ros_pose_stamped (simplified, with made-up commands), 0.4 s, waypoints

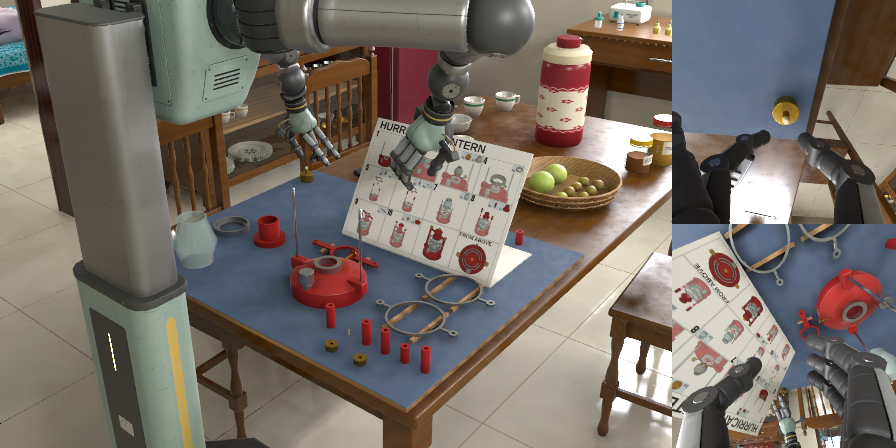R 426 -273 268, 13 35 -93, -94 35 0, 49, tips 0 -34 145, 23 32 147, 0 33 146, -23 33 147. L 689 304 94, 19 0 -98, 0 100 0, 29, tips 0 24 145, 23 -103 129, 0 -23 147, -23 -101 131. Base. Camera -757 -1099 863, 67 60 -44, 66 -75 -3
right_pose: {position: {x: 0.4259, y: -0.2730, z: 0.2681}, orientation: {x: -0.558, y: 0.808, z: 0.109, w: 0.155}}
right_gripper: {position: 0.0490}
right_thumb: {thumb_x: 0.0000, thumb_y: -0.0339, thumb_z: 0.1446}
right_index: {index_x: 0.0230, index_y: 0.0325, index_z: 0.1465}
right_middle: {middle_x: 0.0000, middle_y: 0.0329, middle_z: 0.1465}
right_ring: {ring_x: -0.0230, ring_y: 0.0332, ring_z: 0.1467}
left_pose: {position: {x: 0.6888, y: 0.3043, z: 0.0940}, orientation: {x: 0.000, y: 0.995, z: 0.000, w: 0.096}}
left_gripper: {position: 0.0294}
left_thumb: {thumb_x: 0.0000, thumb_y: 0.0244, thumb_z: 0.1449}
left_index: {index_x: 0.0230, index_y: -0.1025, index_z: 0.1291}
left_middle: {middle_x: 0.0000, middle_y: -0.0227, middle_z: 0.1466}
left_ring: {ring_x: -0.0230, ring_y: -0.1007, ring_z: 0.1310}
base: {forward: 0.0000, left: 0.0000, turn_left: 0.000}

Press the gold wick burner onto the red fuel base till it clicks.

right_pose: {position: {x: 0.4256, y: -0.2730, z: 0.2683}, orientation: {x: -0.558, y: 0.808, z: 0.110, w: 0.155}}
right_gripper: {position: 0.0493}
right_thumb: {thumb_x: 0.0000, thumb_y: -0.0351, thumb_z: 0.1443}
right_index: {index_x: 0.0230, index_y: 0.0327, index_z: 0.1464}
right_middle: {middle_x: 0.0000, middle_y: 0.0336, middle_z: 0.1462}
right_ring: {ring_x: -0.0230, ring_y: 0.0326, ring_z: 0.1465}
left_pose: {position: {x: 0.6886, y: 0.3043, z: 0.0764}, orientation: {x: 0.000, y: 0.995, z: -0.001, w: 0.097}}
left_gripper: {position: 0.0295}
left_thumb: {thumb_x: 0.0000, thumb_y: 0.0242, thumb_z: 0.1451}
left_index: {index_x: 0.0230, index_y: -0.1031, index_z: 0.1291}
left_middle: {middle_x: 0.0000, middle_y: -0.0228, middle_z: 0.1469}
left_ring: {ring_x: -0.0230, ring_y: -0.1032, ring_z: 0.1285}
base: {forward: 0.0001, left: 0.0000, turn_left: 0.000}
